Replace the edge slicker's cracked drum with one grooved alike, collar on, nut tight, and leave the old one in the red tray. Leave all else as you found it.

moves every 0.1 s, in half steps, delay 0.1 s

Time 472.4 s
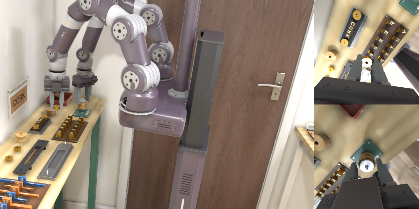C523 R431663630500600500563500578050e460542625 L414650575500600500596500527025e450537553

R501496498
R503480499
R504460501
R518442509500492500500
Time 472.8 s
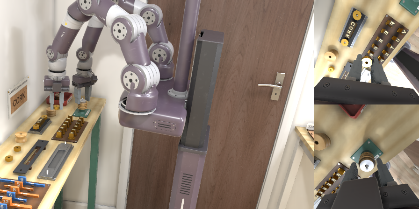C523 R431660630500600500563500578050e462539625 L414650575500600500596500527025e450537553

R538434518500484500500
R563444530500480500500 L507500515
R585464542501480498500 L513502539
R598480547501478498500 L522504568
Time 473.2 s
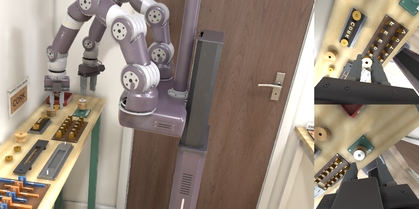C523 R440648634499600500553500585050e475529627 L415650577500600500596500527025e451538555

R601490549501478498500 L528508590
R605494546501478498500 L532508602
R605496544503478499500 L534508604502502501500
R602494540503478499500 L534508604
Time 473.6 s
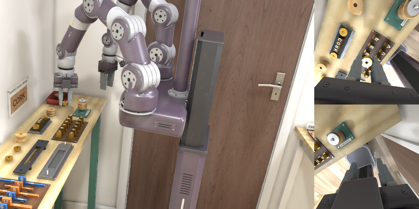C523 R462646644499600499539501592050e488524632 L420652597500600499596500527025e454543567

R598494535503478497500 L534510604
R578496525501482496500 L532508602
R553498518501488496500 L530508597
R531498509 L524506577
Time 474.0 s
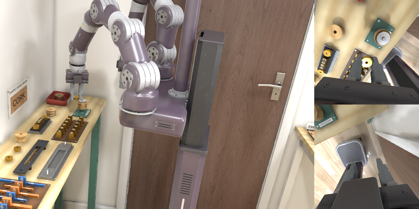C523 R480645651499600499526501597050e497522634 L427654619500600499596501526025e458551579

L517504551
L510500525
hold
hold
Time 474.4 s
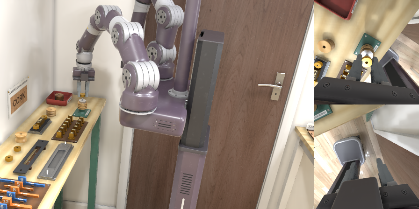C523 R482645652500600500524500597050e498522634 L430655629500600500596500526025e459554583

L501498498
hold
L501502498
L501506498
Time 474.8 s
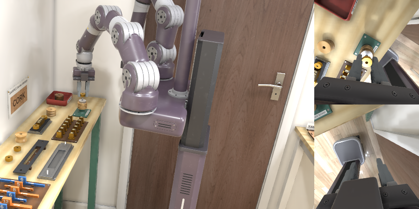C523 R482645652500600500524500597050e498522635 L430655629500600500596500526025e459554583

L501508498501500498500
L501510498
L501510498
L501508498
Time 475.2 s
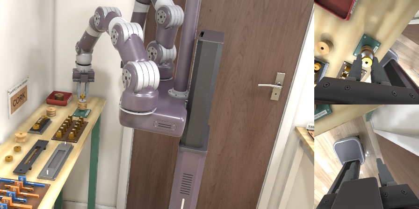C523 R482645652501600500524500597050e498522635 L430658629501600500596499526025e458556584

L501508498
L501508498
L501504498
hold
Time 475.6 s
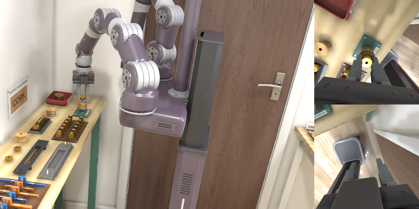C523 R482645652500600500524500597050e498522635 L430659629501600500596499526025e458557584

hold
L501504498500546500500
L501504498500592500500
L499504497500608500500
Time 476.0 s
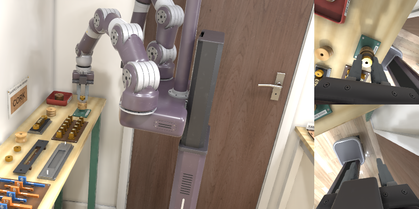C523 R482645652500600500524500597050e498522635 L430659629501600500600499494025e458557584

L499504497500612500500
L499504497499610502500
L499504497499610502500
L499504497500612500500
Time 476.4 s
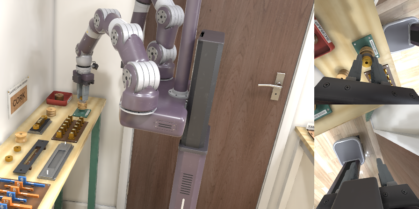C523 R482645652500600500524500597050e498522635 L430659629500600499564499423025e458557584

L498504499500612500500
L498504499500610500500
L498504499502610501500
L498504499501612503500
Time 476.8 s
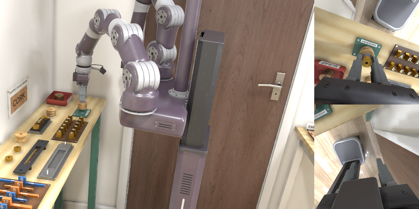C523 R482645652500600500524500597050e498522635 L430659629501600499488499401025e458557584

L498504499499612502500
L498504499499612502500
L500504500499610502500
L500504500499612502500
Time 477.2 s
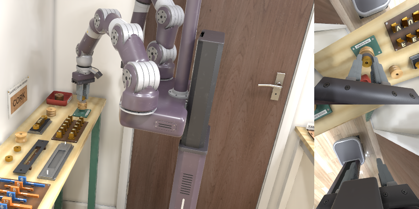C523 R482645652500600500524500597050e498522635 L430659629500600500419500441025e458557584

L500504500499612502500
L500504500499610502500
L500504500499610502500
L500504500499612502500
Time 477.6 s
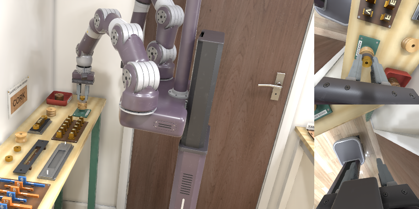C523 R482645652500600500524500597050e498522635 L430659629500600500402500519025e458557584

L500504500501612503500
L500504500501610503500
L500504500501610503500
L502504501499612502500
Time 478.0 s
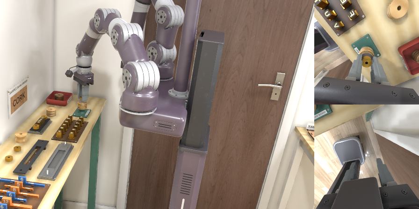C523 R482645652500600500524500597050e498522635 L430659629500600500446500584025e458557584

L502504501499612502500
L503504499502612501500
L501504498502612501500
L501504498500610500500
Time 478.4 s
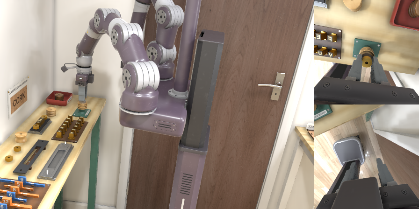C523 R482645652500600500524500597050e498522635 L430659629500600500526500597025e458557584

L501504498500604500500
L501504498500566500500
hold
hold
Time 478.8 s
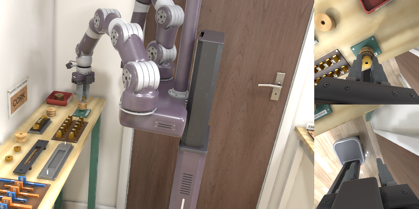C523 R482645652500600500524500597050e498522635 L430659629500600500568500573025e458557584

L501504498500502500500
hold
hold
L501498498
hold
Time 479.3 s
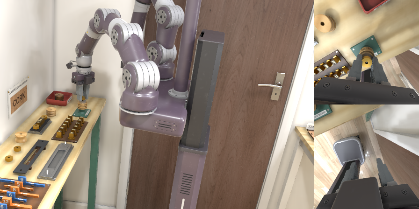C523 R482645652500600500524500597050e498522635 L430659629500600500569500572025e458557584

hold
hold
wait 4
L501498498500498500510
L501502498500492500500
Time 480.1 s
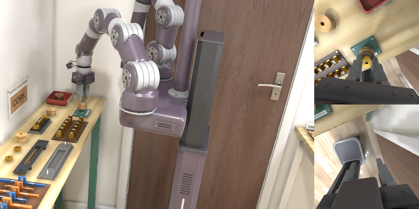C523 R482645652500600500524500597050e498522635 L430659629501600500569499572030e458557584

L501504498500482500500
L503502497500460500500
L503500497502436501500
L501498498502414501500
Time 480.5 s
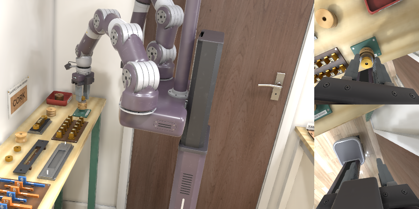C523 R482645652501600500524500597050e498522635 L430660629500600500551500586035e458557584

L501498498500398500500
L501498498500390500500
L501498498500388500500
L501498498501388498500
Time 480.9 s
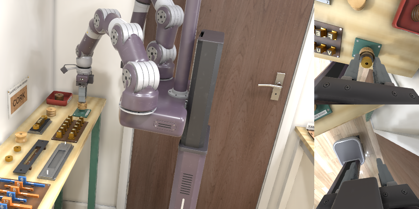C523 R482645652501600500524500597050e498522635 L430660629500600500478500598035e458557584

L503498499501388498500
L501498498500388500500
L501498496500388500500
L501498496500388500500
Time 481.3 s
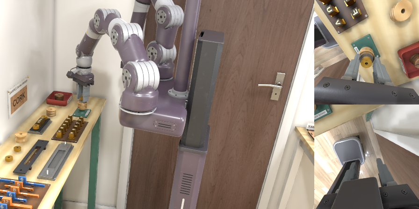C523 R482645652501600500524500597050e498522635 L430660629499600500413500549035e458557584

L503498499500388500500
L503498499500388500500
L501498496501390498500
L501498496503388499500
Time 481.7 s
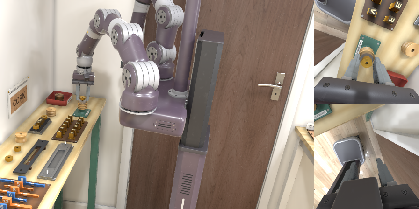C523 R482645652501600500524500597050e498522635 L430660629499600499405499468035e458558584

L501498498502388501500
L501496498500388500500
L503496499501388498500
L503498499501388498500
